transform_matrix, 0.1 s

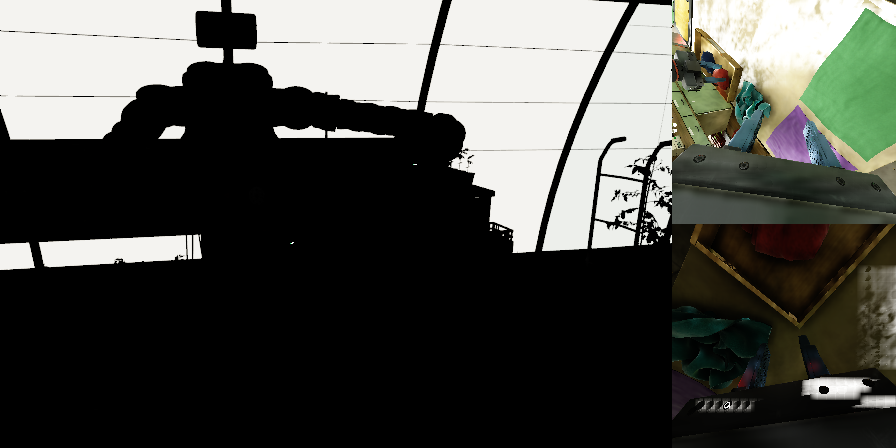R 889 67 913, 0 0 -100, -58 -81 0, 41. L 723 446 1036, 21 -57 -80, -27 75 -60, 58. Base. Camera 1862 -8 1282, -95 22 -23, 22 98 1
right matrix: 0.813 -0.582 0.002 0.889 -0.582 -0.813 0.000 0.067 0.001 -0.001 -1.000 0.913; gripper: 0.041
left matrix: -0.940 -0.273 0.206 0.723 -0.342 0.751 -0.565 0.446 0.000 -0.602 -0.799 1.036; gripper: 0.058
base: 0.000 0.000 0.000

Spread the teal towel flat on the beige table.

right matrix: 0.837 -0.546 0.014 0.897 -0.546 -0.837 0.018 0.081 0.002 -0.023 -1.000 0.895
left matrix: -0.940 -0.263 0.219 0.710 -0.342 0.726 -0.597 0.459 -0.002 -0.636 -0.772 1.036; gripper: 0.059
